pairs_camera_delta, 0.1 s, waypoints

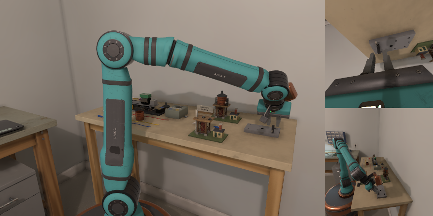R 462 61 897, 35 61 71, -84 -12 52, 22. Camera 396, -3 -96 -28

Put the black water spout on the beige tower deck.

position x=+8 y=+16 z=+17 rotation rx=-0.1 ry=+0.1 rz=+0.1
